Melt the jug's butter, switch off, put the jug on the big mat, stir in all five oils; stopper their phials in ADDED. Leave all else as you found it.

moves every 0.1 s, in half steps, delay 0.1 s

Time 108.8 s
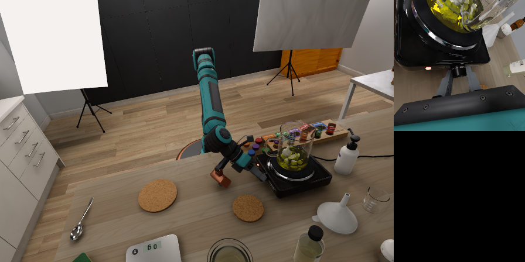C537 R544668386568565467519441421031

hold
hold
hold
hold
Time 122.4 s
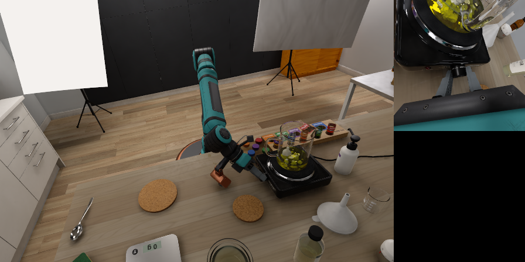C537 R544668386568565467519441421031

hold
hold
hold
hold
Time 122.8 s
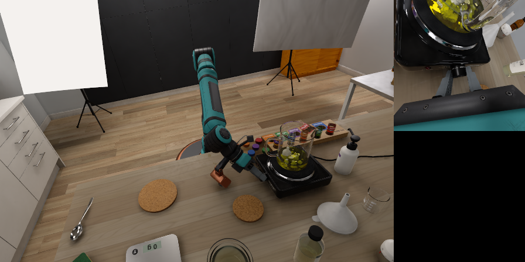C537 R544668386568565467519441421031

hold
hold
hold
hold
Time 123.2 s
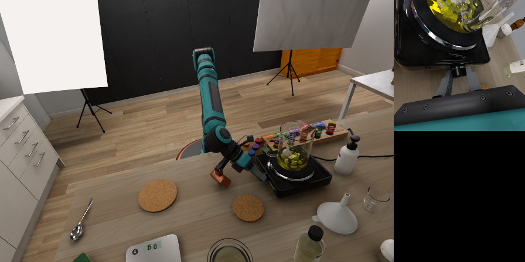C537 R544668386568565467519441421031

hold
hold
hold
hold
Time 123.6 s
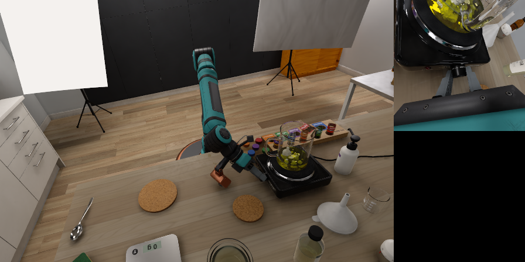C537 R544668386568565467519441421031

hold
hold
hold
hold
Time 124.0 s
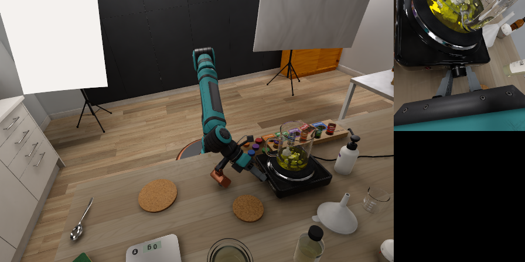C537 R544668386568565467519441421031

hold
hold
hold
hold
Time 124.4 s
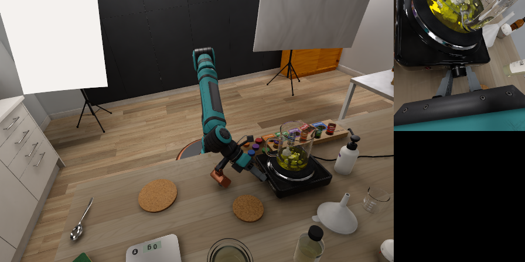C537 R544668386568565467519441421031

hold
hold
hold
hold
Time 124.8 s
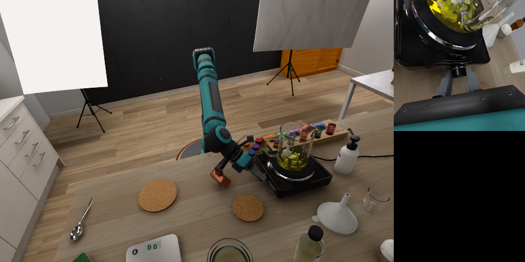C537 R544668386568565467519441421031

hold
hold
hold
hold
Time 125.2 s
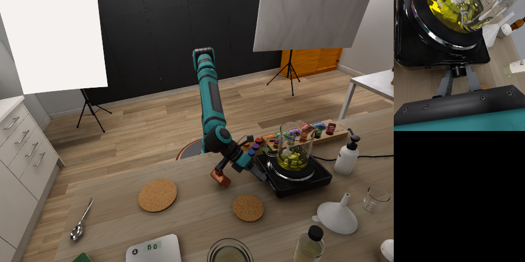C537 R544668386568565467519441421031

hold
hold
hold
hold
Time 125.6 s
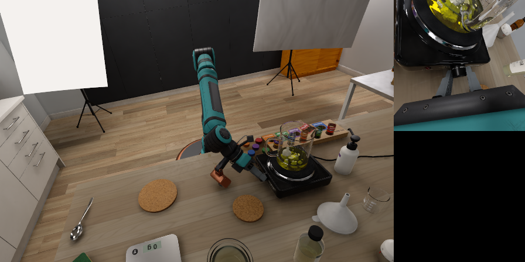C537 R544668386568565467519441421031

hold
hold
hold
hold
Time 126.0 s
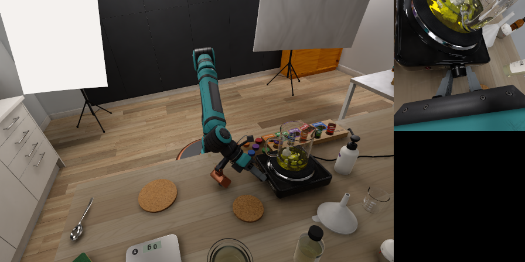C537 R544668386568565467519441421031

hold
hold
hold
hold
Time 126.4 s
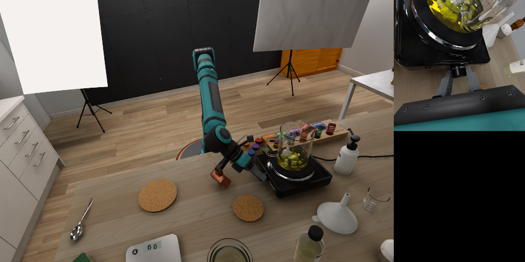C537 R544668386568565467519441421031

hold
hold
hold
hold
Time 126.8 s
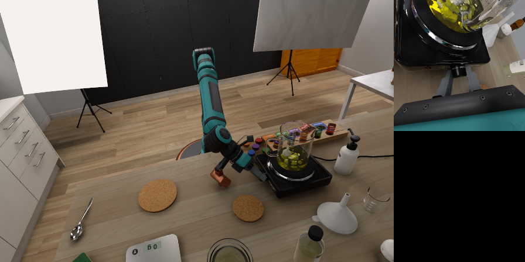C537 R544668386568565467519441421031

hold
hold
hold
hold
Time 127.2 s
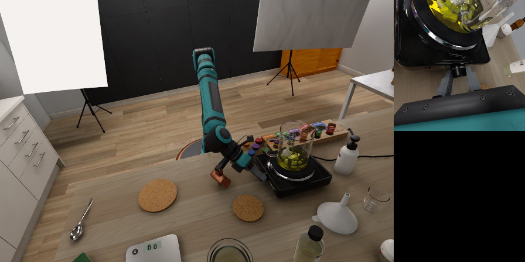C537 R544668386568565467519441421031

hold
hold
hold
hold
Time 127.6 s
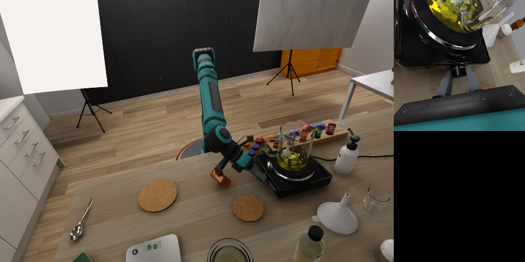C537 R544668386568565467519441421031

hold
hold
hold
hold
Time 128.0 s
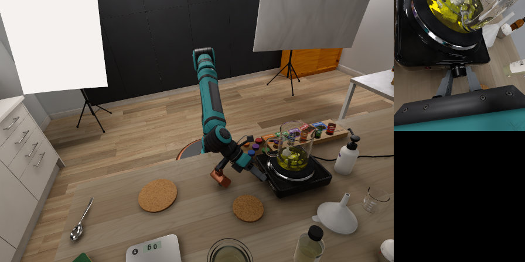C537 R544668386568565467519441421031

hold
hold
hold
hold
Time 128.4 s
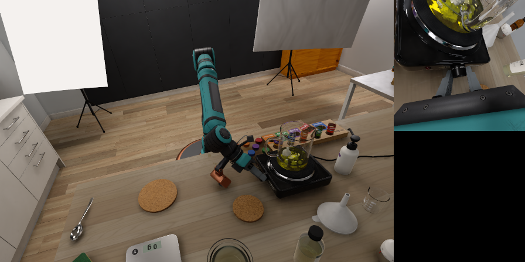C537 R544668386568565467519441421031

hold
hold
hold
hold
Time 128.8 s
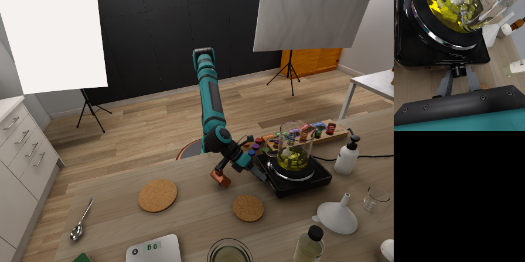C537 R544668386568565467519441421031

hold
hold
hold
hold
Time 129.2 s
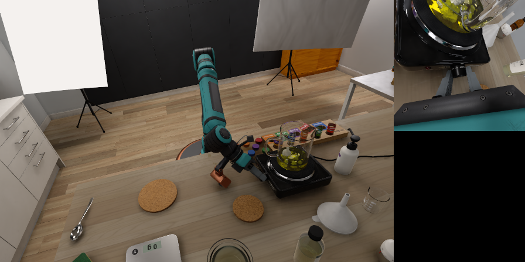C537 R544668386568565467519441421031

hold
hold
hold
hold
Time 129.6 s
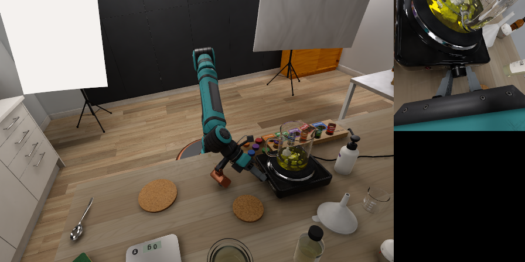C537 R544668386568565467519441421031

hold
hold
hold
hold
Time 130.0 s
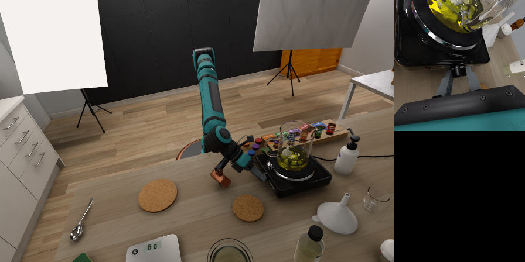C537 R544668386568565467519441421031

hold
hold
hold
hold
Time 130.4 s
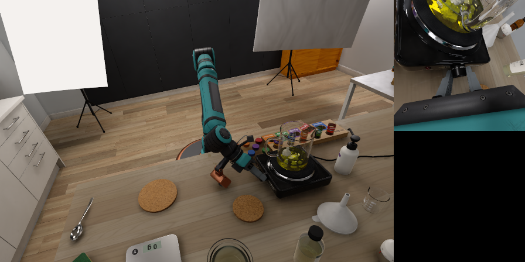C537 R544668386568565467519441421031

hold
hold
hold
hold
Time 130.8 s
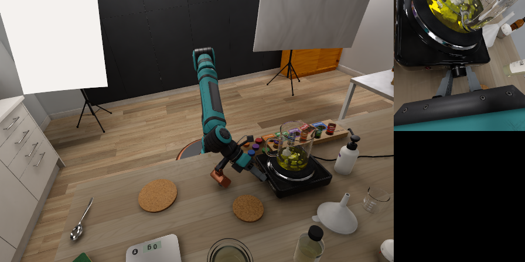C537 R544668386568565467519441421031

hold
hold
hold
hold
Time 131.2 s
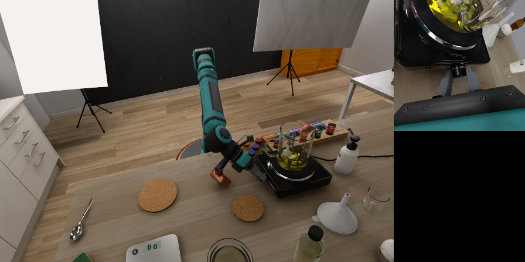C537 R544668386568565467519441421031

hold
hold
hold
hold
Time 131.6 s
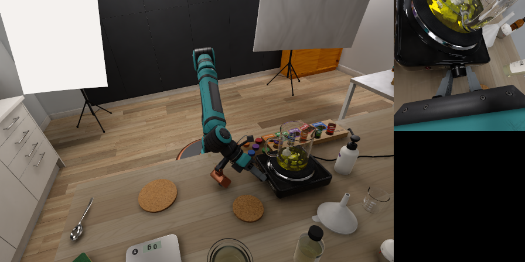C537 R544668386568565467519441421031

hold
hold
hold
hold
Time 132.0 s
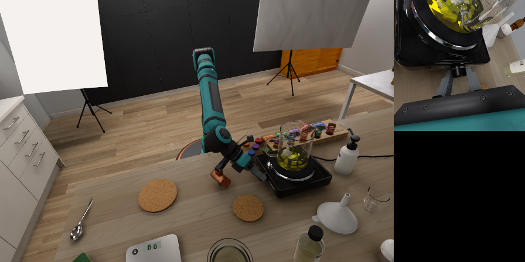C537 R544668386568565467519441421031

hold
hold
hold
hold
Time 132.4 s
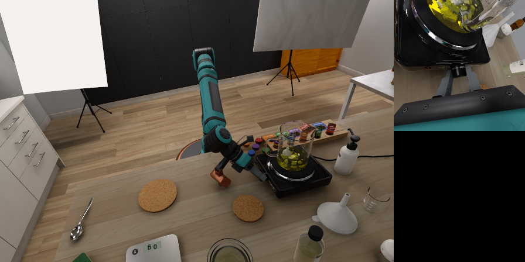C537 R544668386568565467519441421031

hold
hold
hold
hold
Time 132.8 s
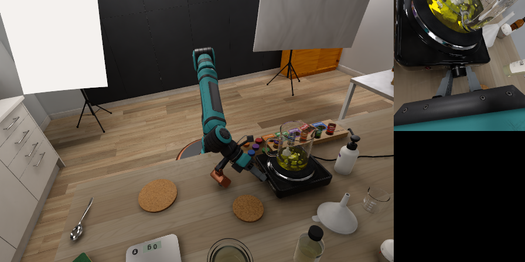C537 R544668386568565467519441421031

hold
hold
hold
hold
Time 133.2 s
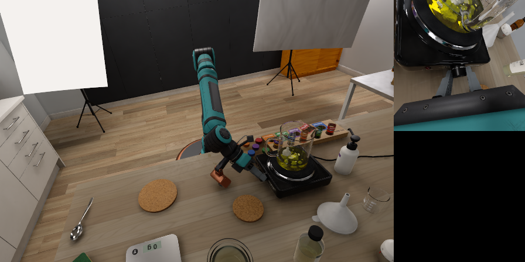C537 R544668386568565467519441421031

hold
hold
hold
hold
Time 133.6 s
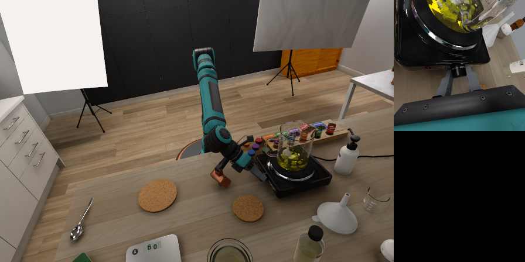C537 R544668386568565467519441421031

hold
hold
hold
hold
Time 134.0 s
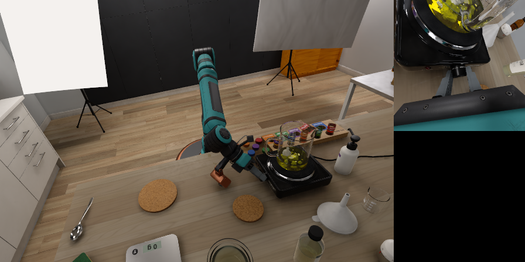C537 R544668386568565467519441421031

hold
hold
hold
hold
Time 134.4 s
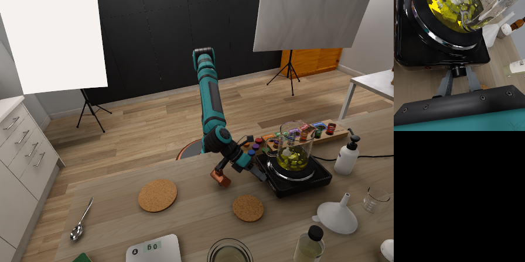C537 R544668386568565467519441421031

hold
hold
hold
hold
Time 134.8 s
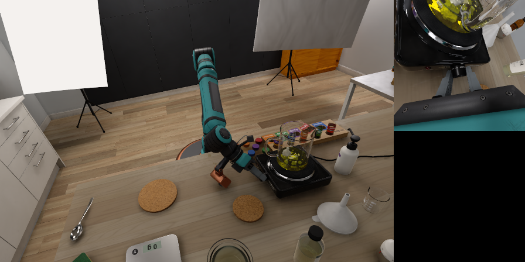C537 R544668386568565467519441421031

hold
hold
hold
hold
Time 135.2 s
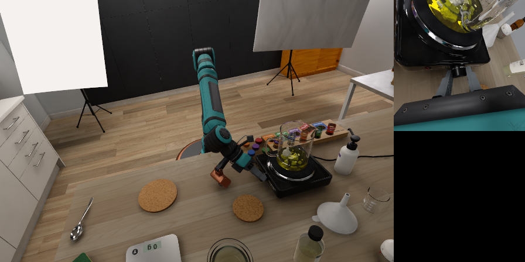C537 R544668386568565467519441421031

hold
hold
hold
hold
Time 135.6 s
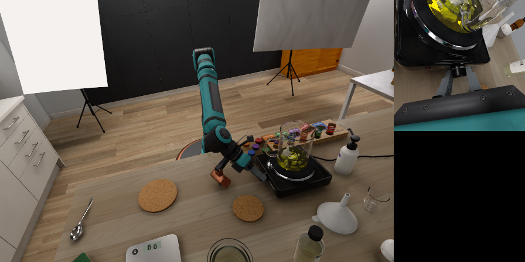C537 R544668386568565467519441421031

hold
hold
hold
hold
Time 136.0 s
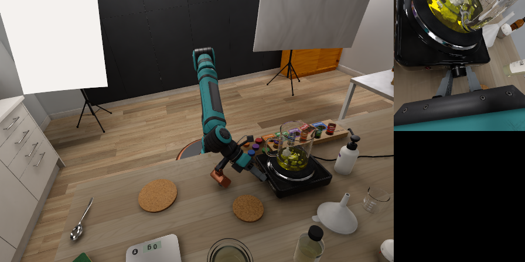C537 R544668386568565467519441421031

hold
hold
hold
hold
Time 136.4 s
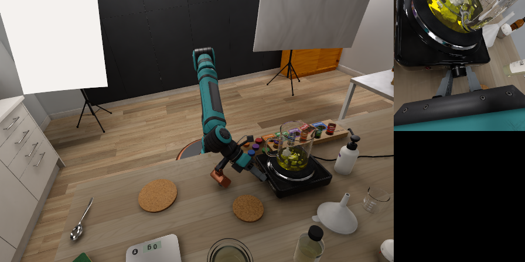C537 R544668386568565467519441421031

hold
hold
hold
hold
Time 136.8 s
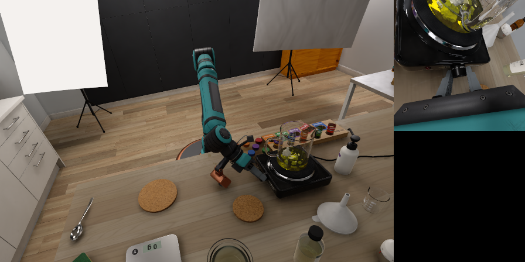C537 R544668386568565467519441421031

hold
hold
hold
hold
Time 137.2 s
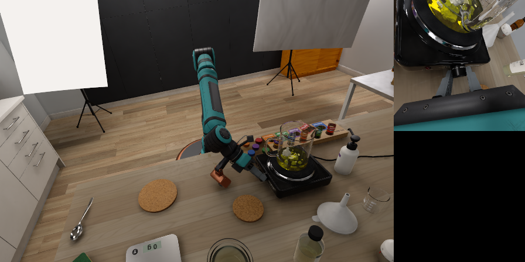C537 R544668386568565467519441421031

hold
hold
hold
hold
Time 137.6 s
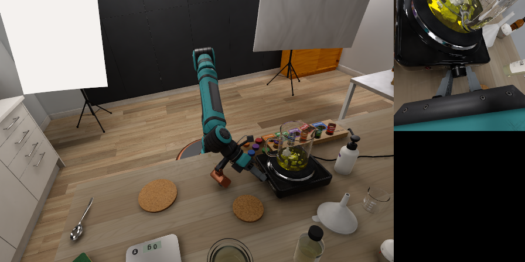C537 R544668386568565467519441421031

hold
hold
hold
hold
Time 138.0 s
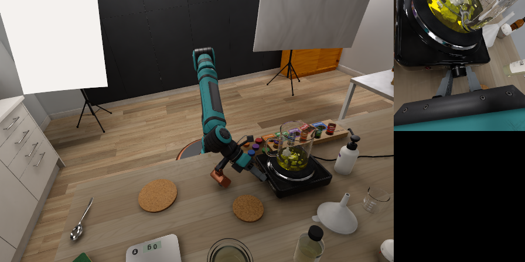C537 R544668386568565467519441421031

hold
hold
hold
hold
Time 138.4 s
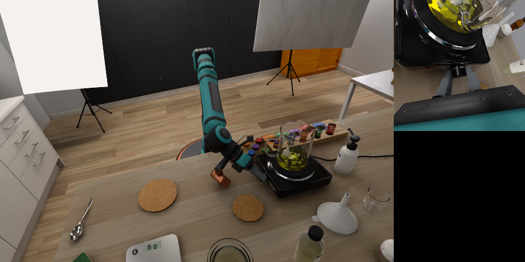C537 R544668386568565467519441421031

hold
hold
hold
hold
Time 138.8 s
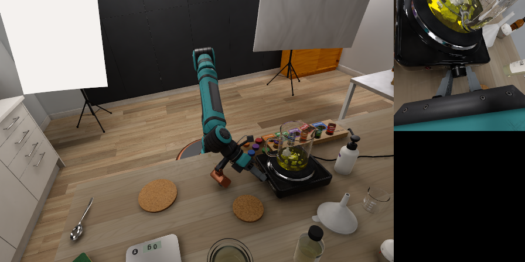C537 R544668386568565467519441421031

hold
hold
hold
hold
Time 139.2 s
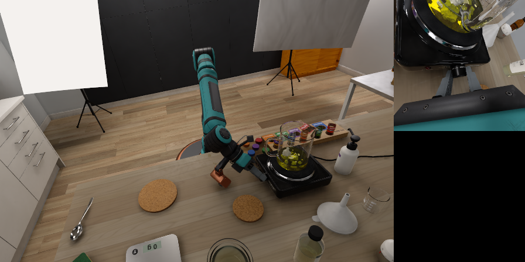C537 R544668386568565467519441421031

hold
hold
hold
hold
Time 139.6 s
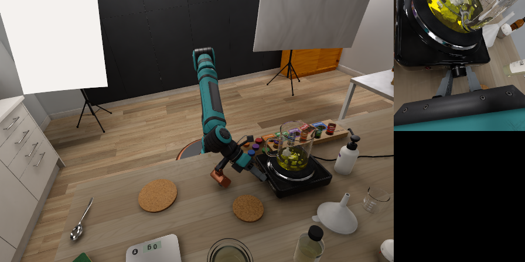C537 R544668386568565467519441421031

hold
hold
hold
hold
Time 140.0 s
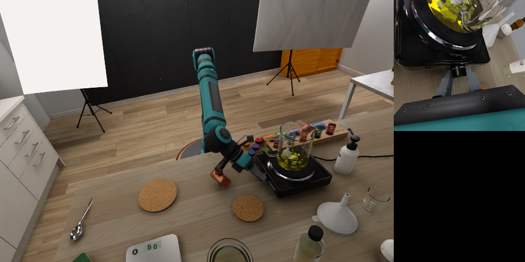C537 R544668386568565467519441421031

hold
hold
hold
hold
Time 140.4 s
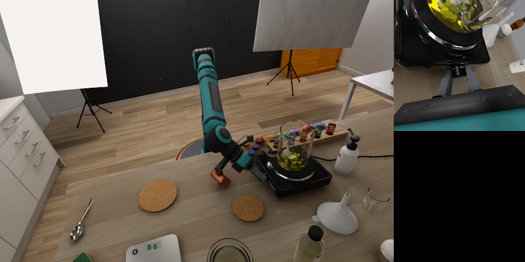C537 R544668386568565467519441421031

hold
hold
hold
hold
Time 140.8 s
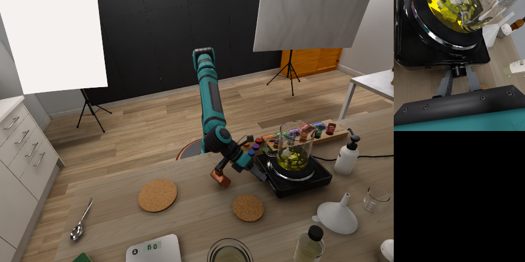C537 R544668386568565467519441421031

hold
hold
hold
hold
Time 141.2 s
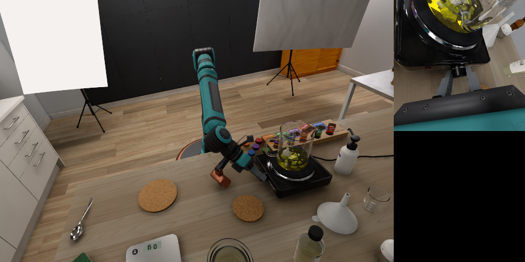C537 R544668386568565467519441421031

hold
hold
hold
hold
